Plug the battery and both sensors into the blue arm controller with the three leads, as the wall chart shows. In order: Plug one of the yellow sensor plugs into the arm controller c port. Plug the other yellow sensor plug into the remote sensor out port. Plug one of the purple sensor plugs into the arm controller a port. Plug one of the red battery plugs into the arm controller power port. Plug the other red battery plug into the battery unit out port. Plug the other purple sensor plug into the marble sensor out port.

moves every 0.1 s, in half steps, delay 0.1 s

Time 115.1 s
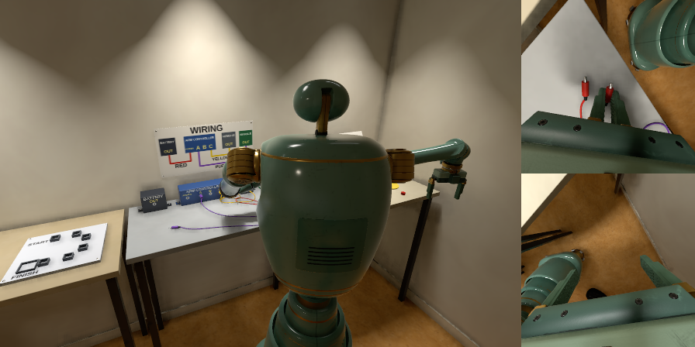C523 R697635503500600500600500498110e628599516 L535659522499600500456500410011e464618508

L407438499499450499500e408438498
L380462496497434500500e387454468
L364482497497426500500e378462441
L363494499499424501500e383466426
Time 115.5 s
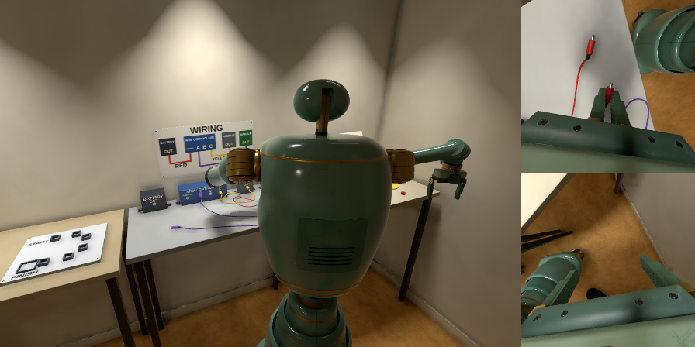C523 R697635503500600500600500498110e628599516 L518648522500600501486501401011e449609506

L361498500499424501500e392464412
L361500500499426501500e402460405
L363498501500426503500e413454403
L363498501501426501500
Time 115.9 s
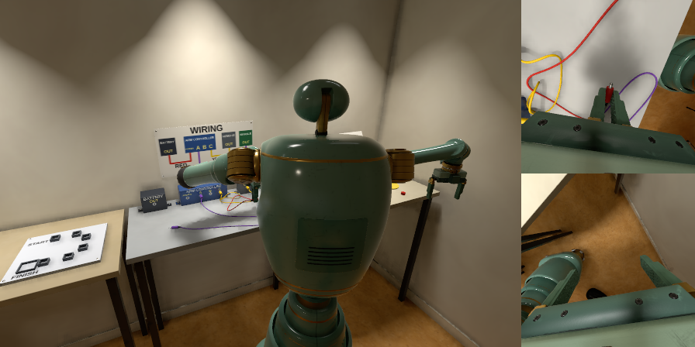C523 R697634503500600500600500498110e628599516 L490648522500600500539500408011e426602489

L363498504501426501500
L363498504500426500500
L365498507500426500500
L365498510501426501500
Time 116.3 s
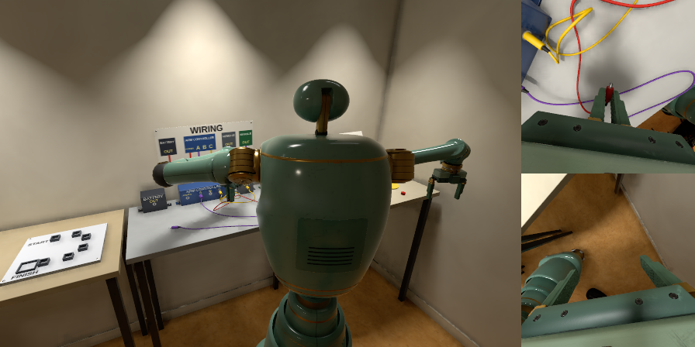C523 R697634503500600500600500498110e628599516 L458648523500600499584500446011e411587465

L366498511501426501500
L369498514501426501500
L379500519501428501500
L393506522501430501500
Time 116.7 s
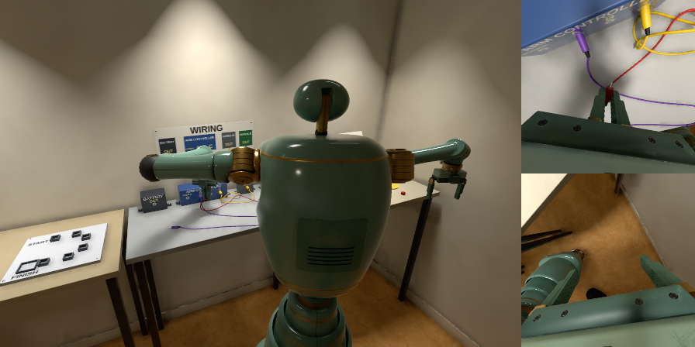C523 R697634503500600500600500498110e628599516 L434648525500600499600500491011e409580458

L420522522501438501500
L445534523501452501500
L472532517501472501500
L490518509
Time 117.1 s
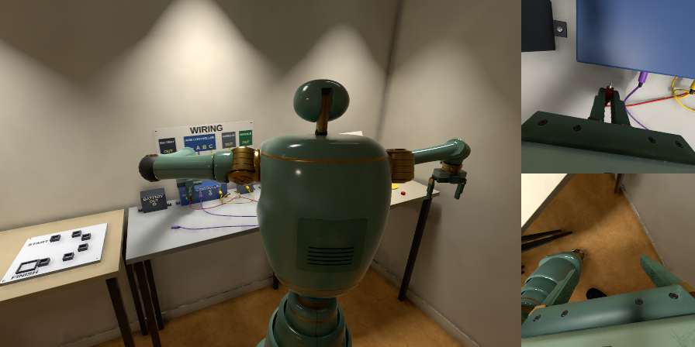C523 R697634503500600500600500498110e628599516 L416651529500600500594500535011e409581459

L498508507500498500500
L500502506
L500500506500500500500
hold
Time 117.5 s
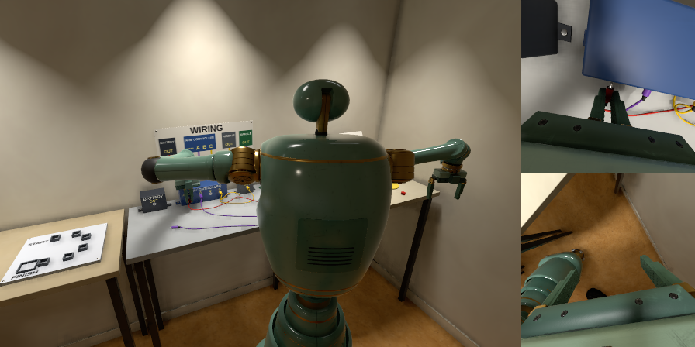C523 R697634503500600500600500498110e628599516 L414654531500600500592500539011e410583461

hold
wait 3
L499500501
L494500503
L491500505
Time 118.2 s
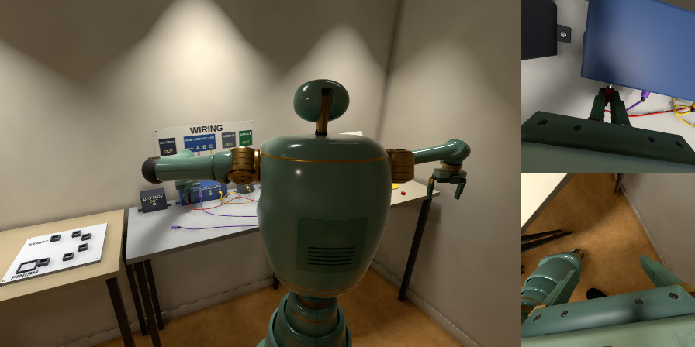C523 R697634503500600500600500498110e628599516 L414654532499600500592500539011e410584461

L491500508
L493500510
L495500510
L495500510
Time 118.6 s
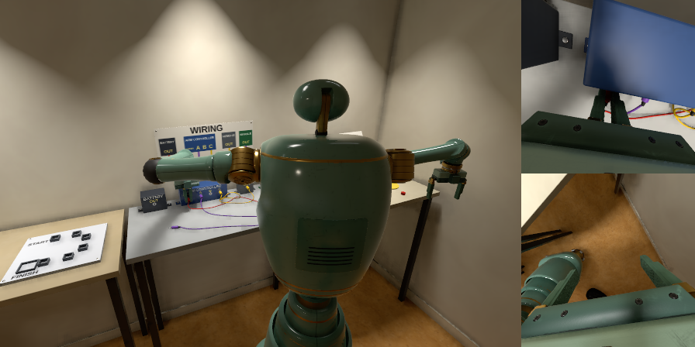C523 R697634503500600500600500498110e628599516 L412654534500600500592500539011e410585462

L495500510
L495498510
L495498510
L495498513
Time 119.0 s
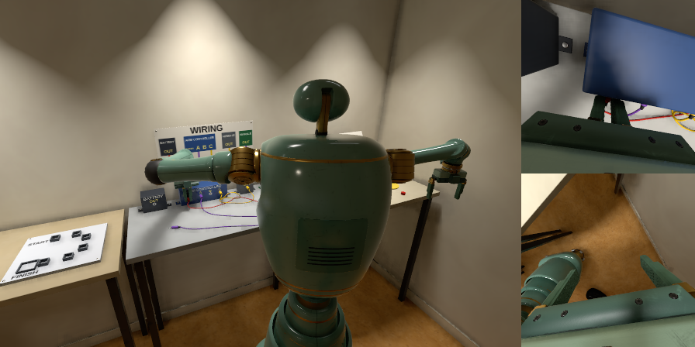C523 R697634503500600500600500498110e628599516 L411655535500600499592500539011e411587464

L494498517
L492498518
L492498518
L494498514
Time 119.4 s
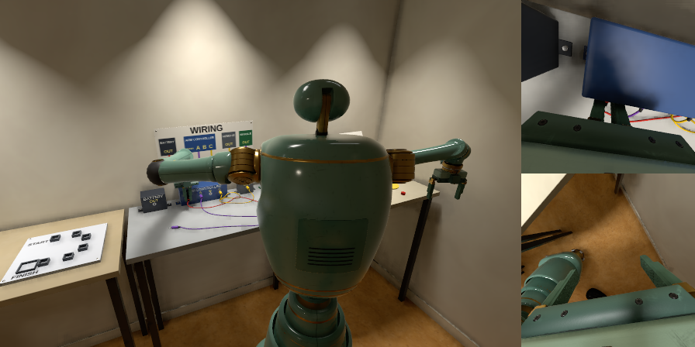C523 R697634502500600500600500498110e628599516 L411655537500600499592501539011e411588466

hold
hold
L498498504
L502498496504500502500
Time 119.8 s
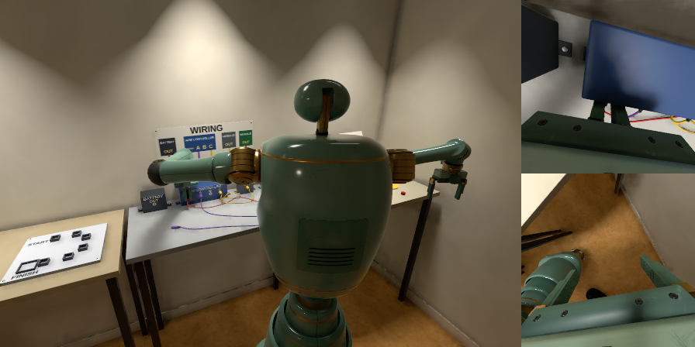C523 R697634502500600500600500499110e628599516 L411654537500600498592501539011e412588466

hold
L503498497
L503498497
hold
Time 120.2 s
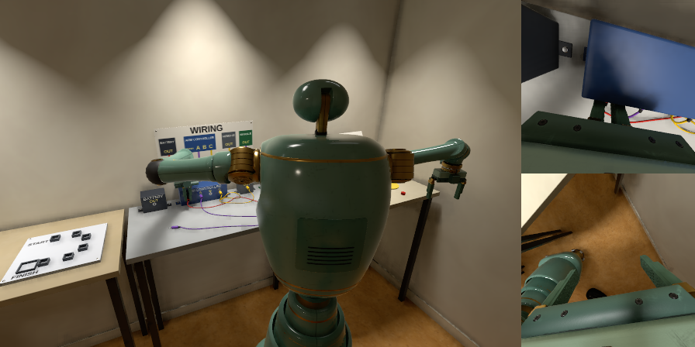C523 R697634503500600500600500498110e628599516 L411655537499600500592501539011e411587465

L503498497500500500517
L501498499
hold
L500496500
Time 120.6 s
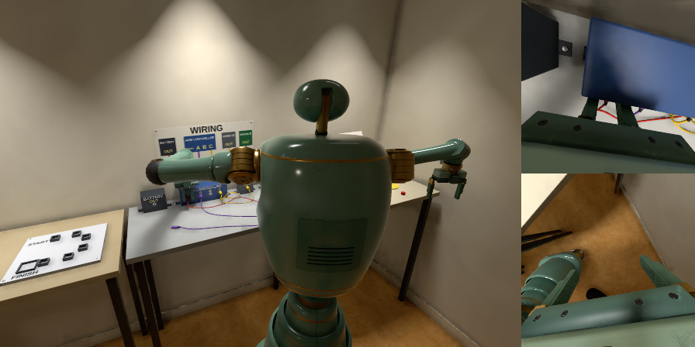C523 R697634503500600500600500498110e628599516 L411654536499600500592501539028e411587465

L500492500
L502482496500502500500
L509474492500506500500
L539472486500522500500
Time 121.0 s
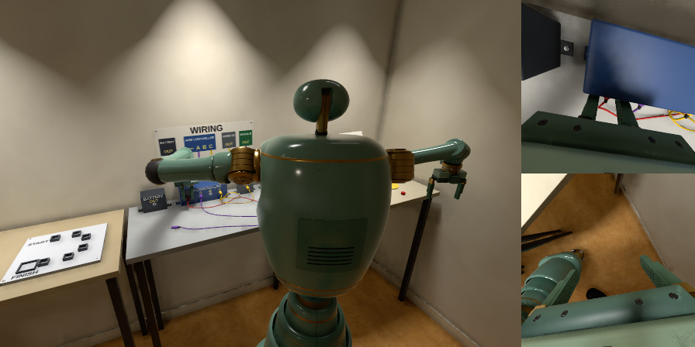C523 R697634503500600500600500498110e628599516 L412651536499600500593501537028e411586464

L574474480500538500500
L607484480497554500500
L628494483497564500500
L638500487499568499500
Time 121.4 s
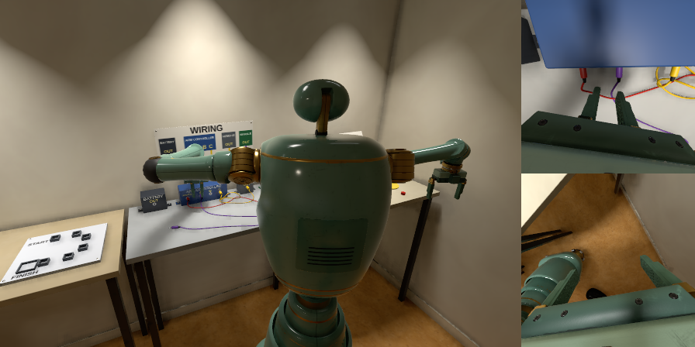C523 R697634503500600500600500498110e628599516 L428648533499600500600501509028e410584462

L638500490499568499500
L638500493499568499500
L639500494500568500500
L637502496500568500500
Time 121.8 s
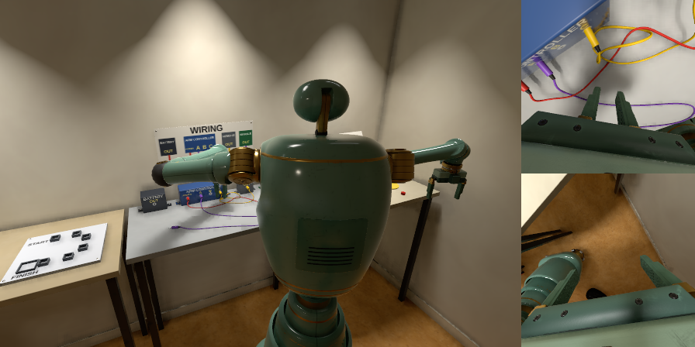C523 R697634503500600500600500498110e628599516 L456648531499600500592501462028e413591470

L639500497499568499500
L639500497499568499500
L639500497499568499500
L636500497500566500500
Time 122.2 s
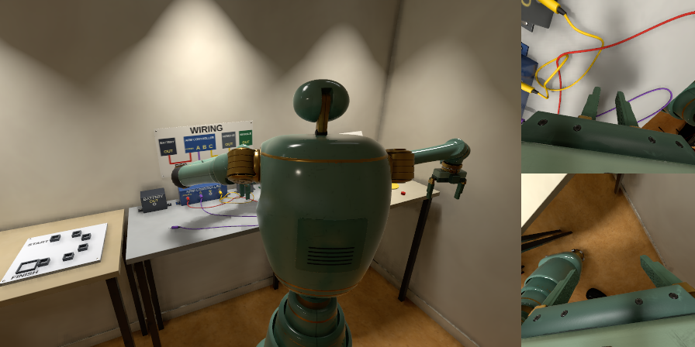C523 R697634503500600500600500498110e628599516 L485648531499600500563501423028e424601487

L637498499500566500500
L637498499500566500500
L635500498499568499500e612524565
L629500498499568499500e613526551
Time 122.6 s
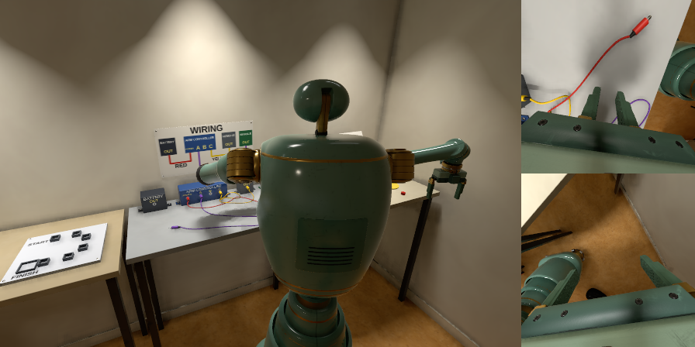C523 R697634503500600500600500498110e628599516 L513648531499600500520500402028e444606505

L616500499500564497500e607524537
L595498500500556497500e590518524
L569498499500542497500e566514513
L540500499501524499500
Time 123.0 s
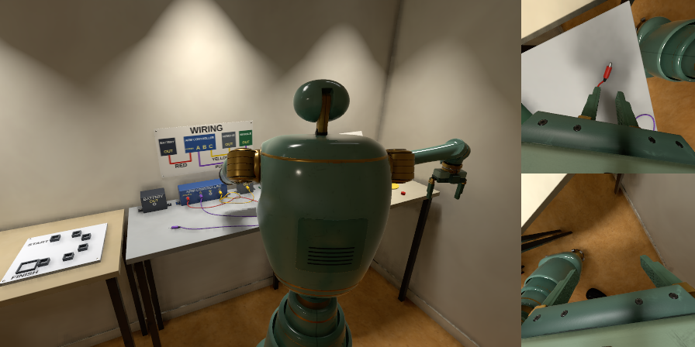C523 R697634503500600500600500498110e628599516 L536648530499600499476499403028e466610513

L518500499501510499500
L506500500
hold
hold
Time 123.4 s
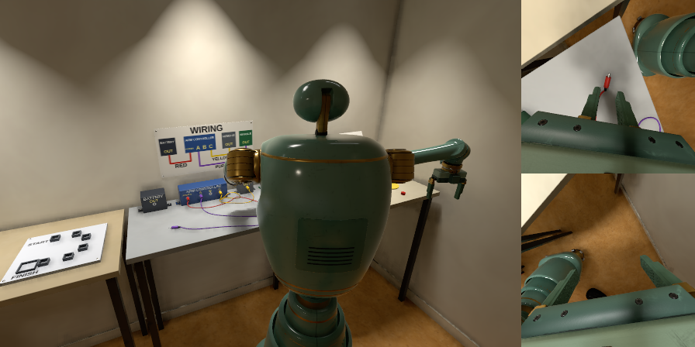C523 R697634503500600500600500498110e628599516 L540648530499600500469500405028e471611514

hold
L499522501
L500546503
L501562501
L501562501e510552466
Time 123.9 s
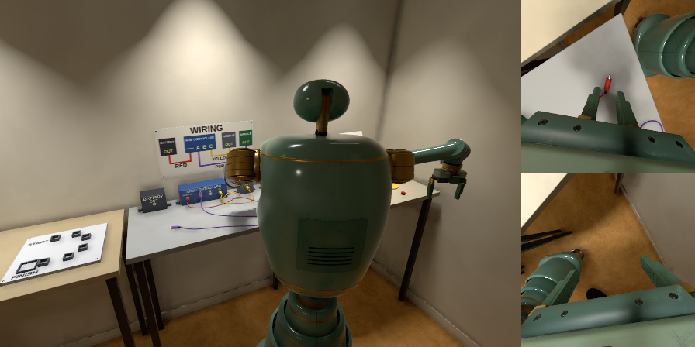C523 R697634503500600500600500498110e628599516 L540652531500600500469500405028e472615512

L500544500e507540472
L499524499
L499508499
hold
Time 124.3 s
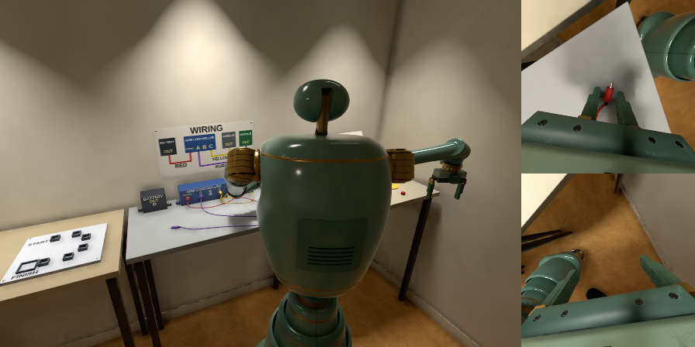C523 R697634503500600500600500498110e628599516 L540662531500600500469500405028e473623507

hold
L500500500500500500472
hold
hold
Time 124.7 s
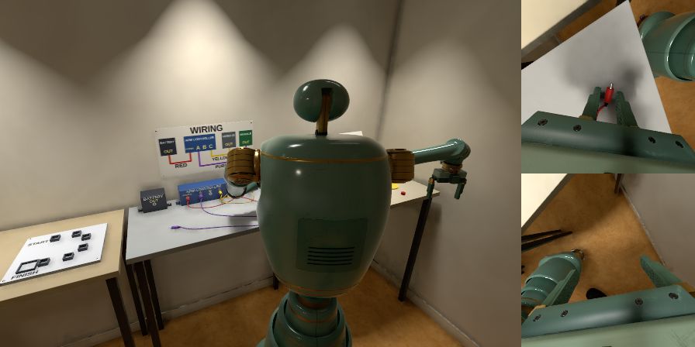C523 R697634503500600500600500498110e628599516 L540662531500600500469500405013e473623507

hold
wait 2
L499484499
L494468497500498500500
L473444495500490500500
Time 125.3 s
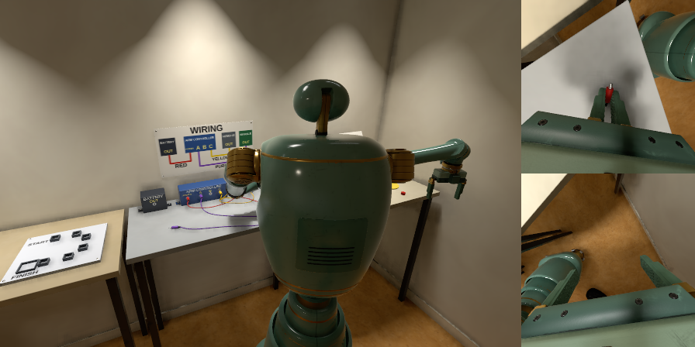C523 R697635503500600500600500498110e628599516 L540661531500600500469500405011e473622507

L445432491500478500500
L409440483499464501500e408446503
L381464479499454501500e385460475
L368484478497450500500e376472451
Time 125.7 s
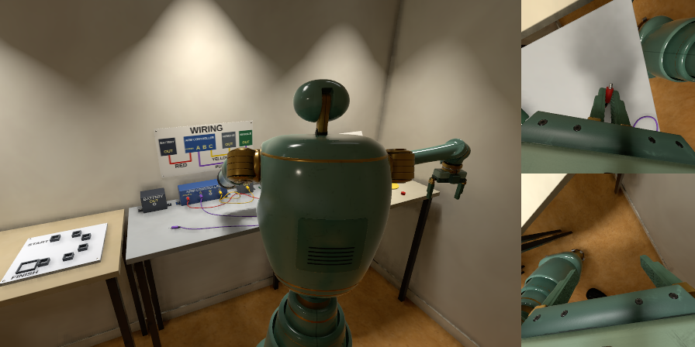C523 R697635503500600500600500498110e628599516 L529650529500600501484501401011e461612511

L365494477497448500500e380474434
L365500477499446501500e386474420
L365500477499446501500e393470411
L365500477499448501500e402464403
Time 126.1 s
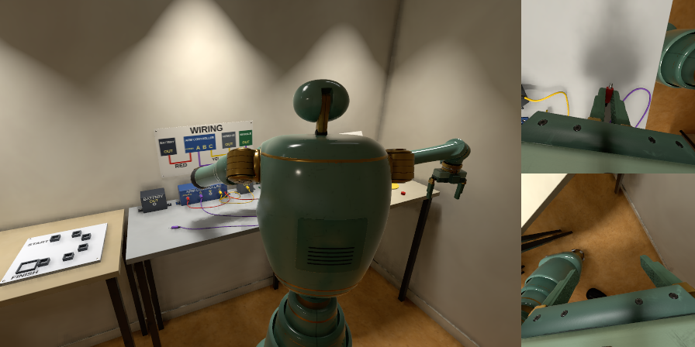C523 R697634503500600500600500498110e628599516 L502648525500600500520500402011e436607498

L364500479499448501500
L365498480500448503500
L365498480501446501500
L368498480500446500500
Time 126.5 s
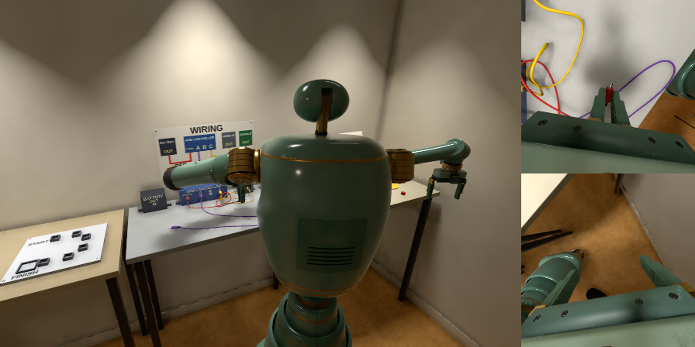C523 R697634503500600500600500498110e628599516 L474648521500600499555500416011e417598476

L366498482500448500500
L368498483501450501500
L366498485501448501500
L366498485500448500500
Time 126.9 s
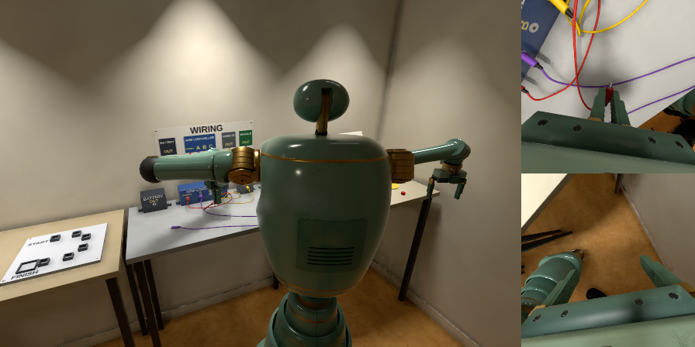C523 R697634503500600500600500498110e628599516 L447648517500600500582500443011e409580457

L366498485500448500500
L366498487501448501500
L367498489500448503500
L367498492500448503500
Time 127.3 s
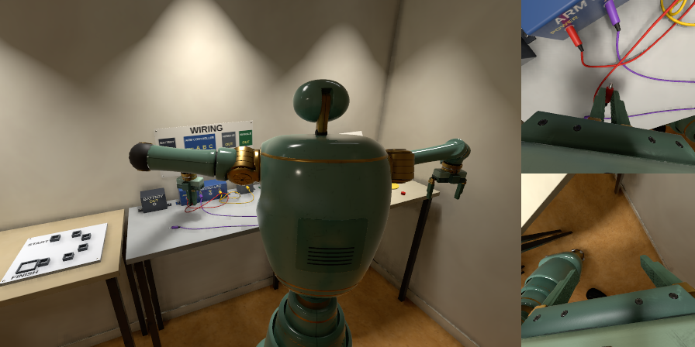C523 R697634503500600500600500498110e628599516 L419648514500600500597500477011e408566447

L370500495501448501500
L380502499501448501500
L392508504501450501500
L418522508499458501500
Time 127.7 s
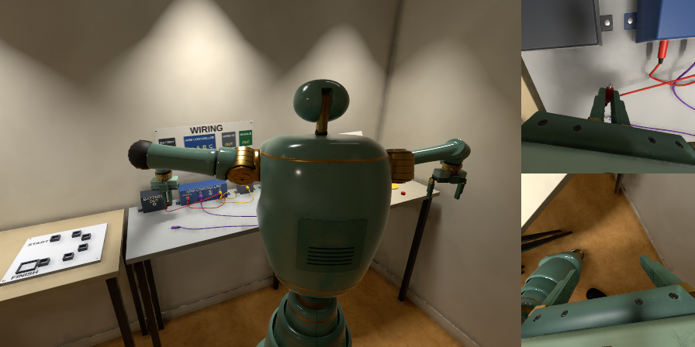C523 R697634503500600500600500498110e628599516 L392648513500600500599500515011e408566447

L444534510499466501500
L471532510500480503500
L490520509501492501500
L498508510
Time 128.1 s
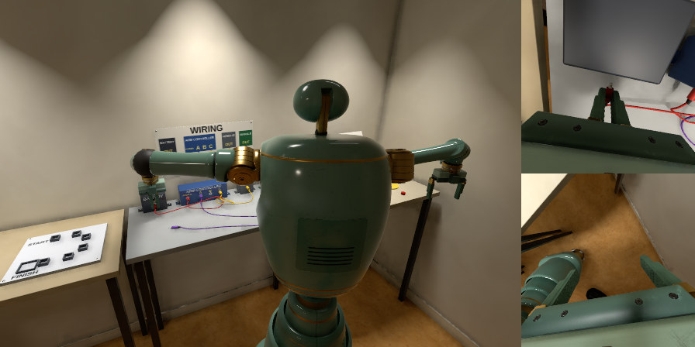C523 R697634503500600500600500498110e628599516 L379653515500600500592500539011e408574452

L500502508
hold
hold
L500498500
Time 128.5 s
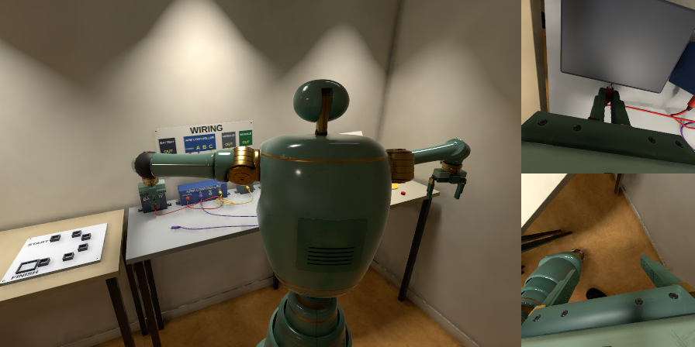C523 R697634503500600500600500498110e628599516 L379654516500600500592500539011e408577454

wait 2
L497500503
L496500504
L493500507499500499500
L493500507
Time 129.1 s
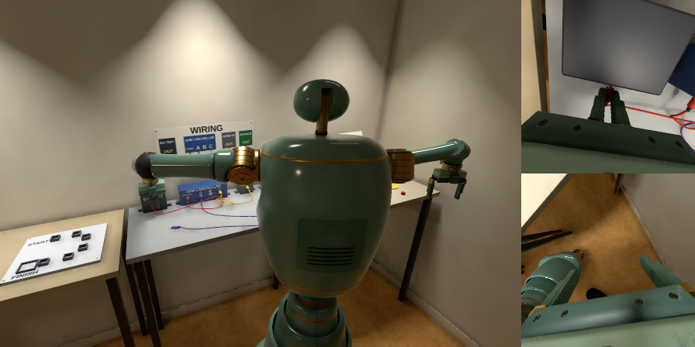C523 R697634503500600500600500498110e628599516 L378654517500600500592500539011e408578455

L494500508
L495500510
L495498510
L494500508499500501500
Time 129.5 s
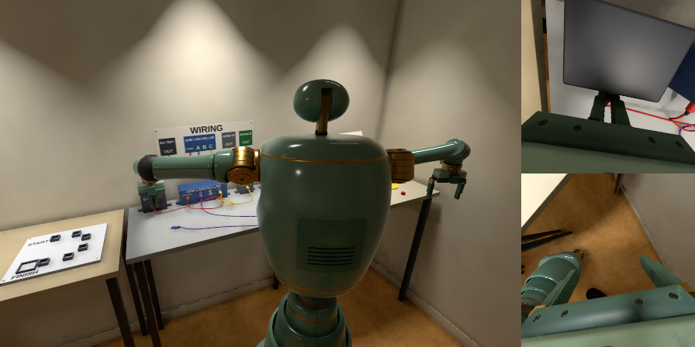C523 R697634503500600500600500498110e628599516 L377654519500600499592500539011e409581457

L495500510
L497498511
L495498513
L494500514
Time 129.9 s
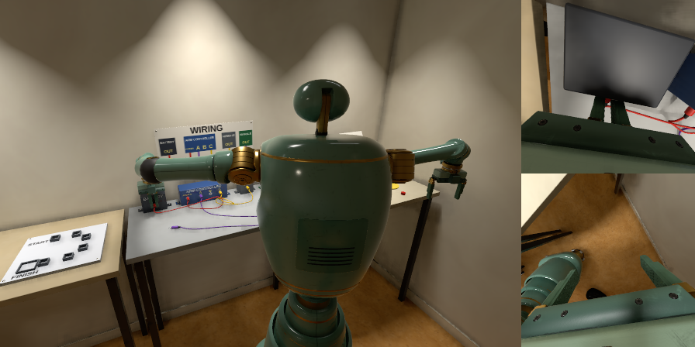C523 R697634503500600500600500499110e628599516 L376654520500600498592501539011e409584459

L494500517
L492500518
L494500517
hold
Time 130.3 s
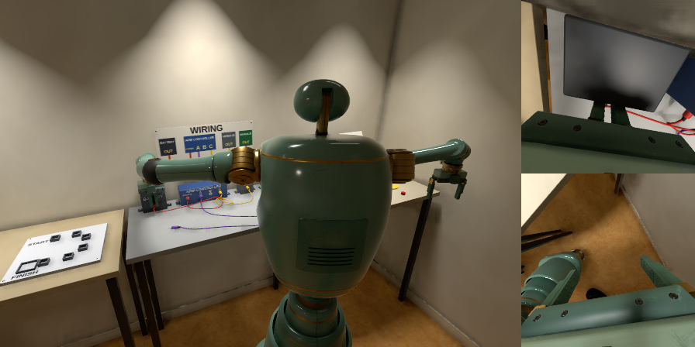C523 R697634502500600500600500499110e628599516 L375654521500600497592501539011e410586462

hold
hold
L497500506
L500500500
L501500499
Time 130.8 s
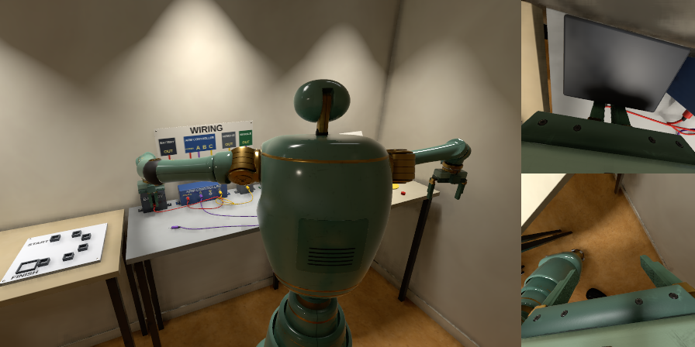C523 R697634502500600500600500498110e628599516 L375654521500600497592501539011e410585461

hold
hold
L501500501501500499517
L501498501
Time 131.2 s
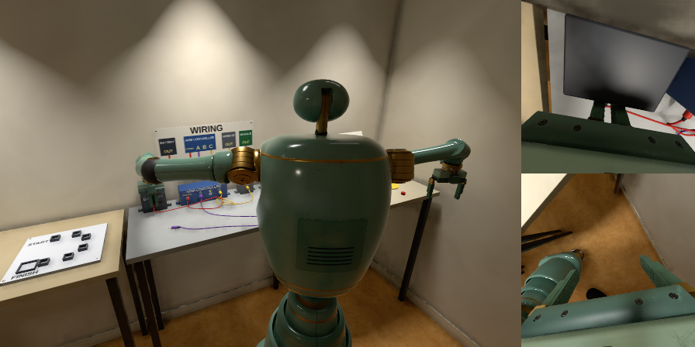C523 R697634503500600500600500498110e628599516 L375655521500600498592501539011e409584460

L501496501
L500492500
L500484497
L505474490500494500500
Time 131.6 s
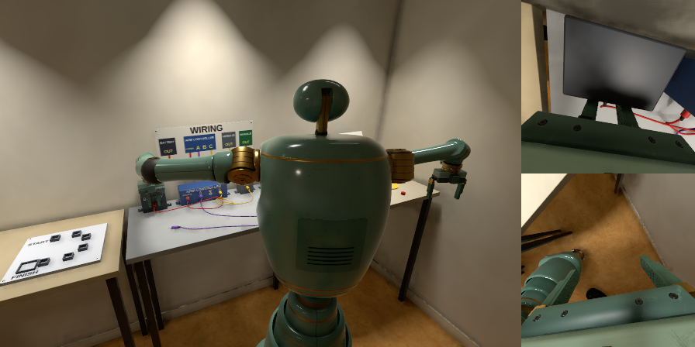C523 R697634503500600500600500498110e628599516 L375654522500600499592500539028e410584460

L520470471500474500500
L537472449500452500500
L558482430500434500500e497406429
L573492422500424500500
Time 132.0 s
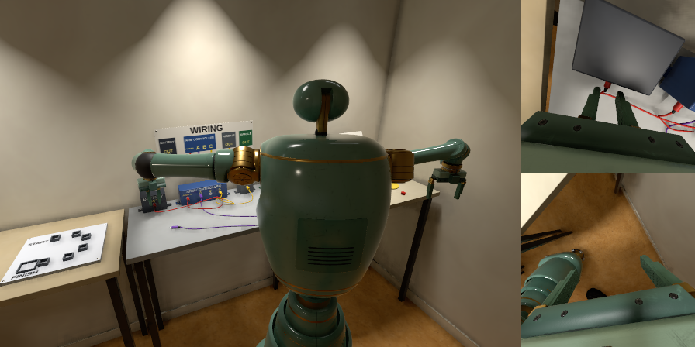C523 R697634503500600500600500498110e628599516 L379649516500600499584501555028e408574453

L580500421500418497500
L581500423500416497500
L579500427500416497500
L572500434501420499500
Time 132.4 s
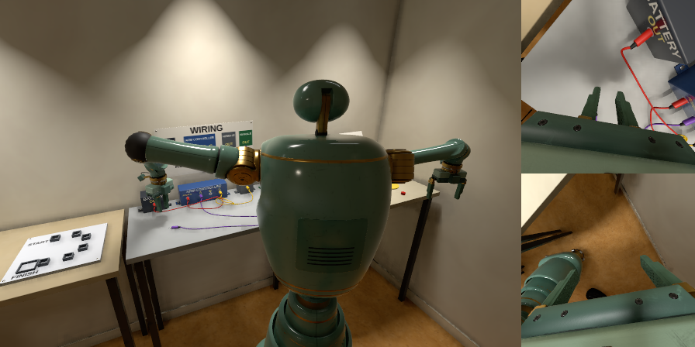C523 R697634503500600500600500498110e628599517 L397648499499600499535501594028e412551439

L559500446501430499500
L544500462500446497500e515468486
L526500478499468499500
L513500488
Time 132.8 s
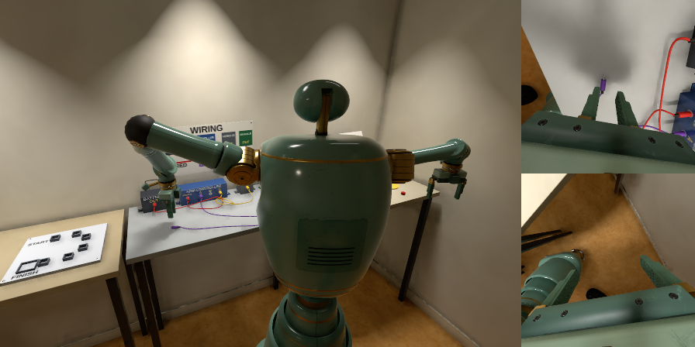C523 R697634503500600500600500498110e628599517 L407648490499600500493500600028e415544436

hold
hold
L500500500501500499500
hold
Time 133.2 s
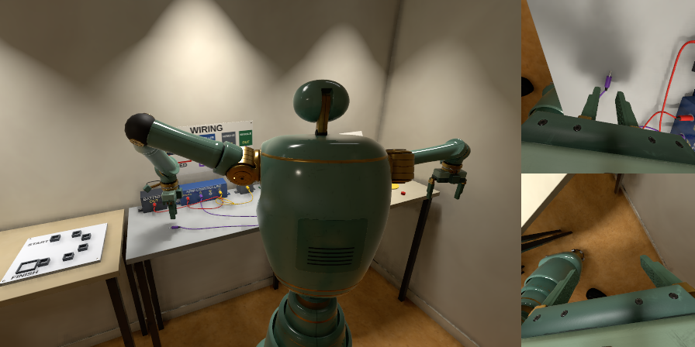C523 R697634503500600500600500498110e628599517 L409648488499600499488501599028e416543436

hold
L501522499
L501548499
L500564500
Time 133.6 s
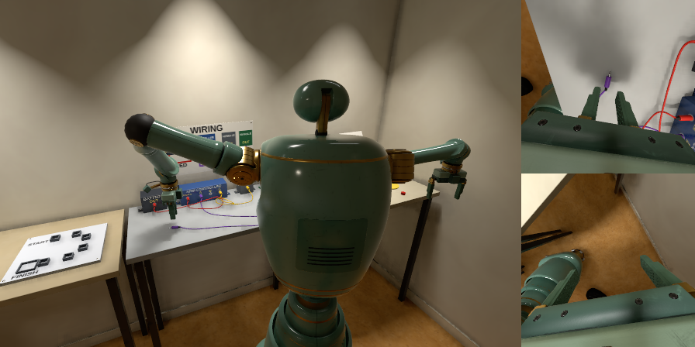C523 R697634503500600500600500498110e628599517 L409651488500600500488500599028e414546438

L500562500
L500544500
L500524497
hold
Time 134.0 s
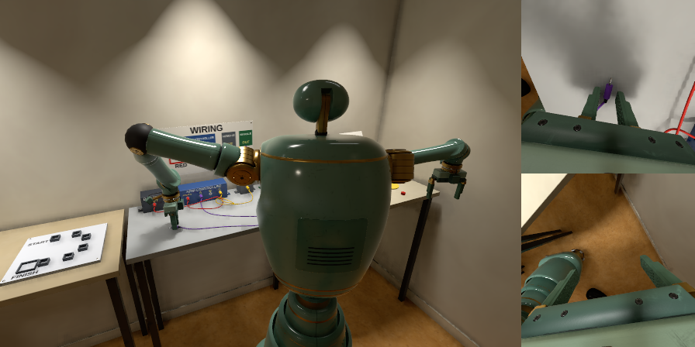C523 R697634503500600500600500498110e628599517 L409661488500600500488500599028e412551441

hold
L500498500
L500500500500500500472
L500500500
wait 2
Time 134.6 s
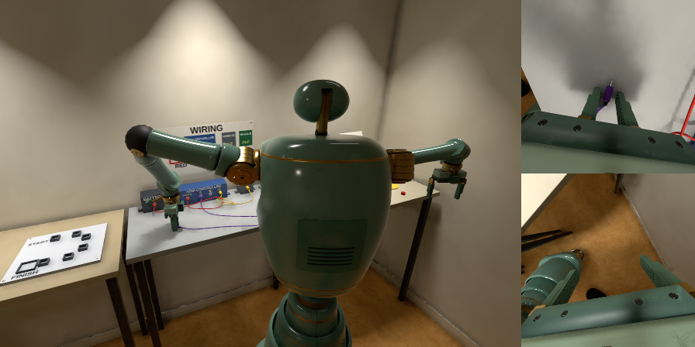C523 R697634503500600500600500498110e628599517 L409663488500600500487500599028e411552441

hold
hold
hold
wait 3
L500484500
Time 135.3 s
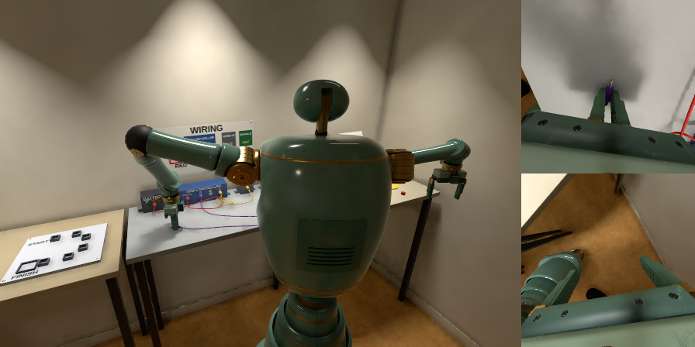C523 R697634503500600500600500498110e628599517 L409663488500600500487500599011e411552441

L504468502
L523444514500506500500
L547432527500514500500e510474491
L576442547497522500500e500496506
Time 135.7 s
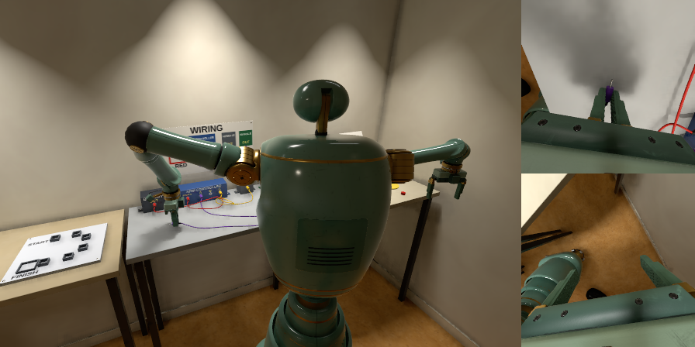C523 R697634503500600500600500498110e628599517 L411656489500600500489500599011e413548440

L595464562499528499500
L606488571499532499500
L609498571500532500500
L610500570500532500500
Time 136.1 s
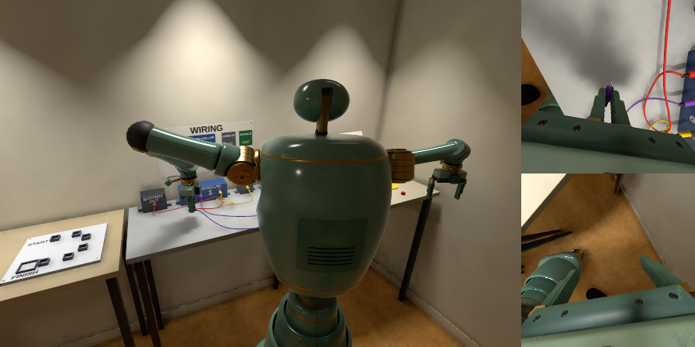C523 R697634503500600500600500498110e628599516 L428648501499600499508501600011e411552444

L609500571500532497500
L603500571500532497500e514702574
L602502572500532500500
L607498575501534501500
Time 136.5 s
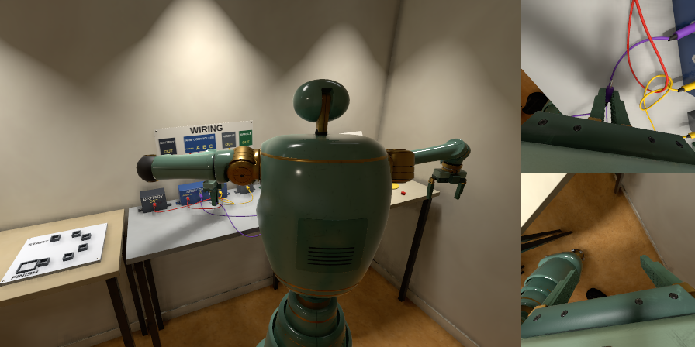C523 R697634503500600500600500499110e628600516 L450648516501600498530501595011e409585457

L609500577501532501500
L607498575501532501500
L604500575501532501500
L603500574501532499500
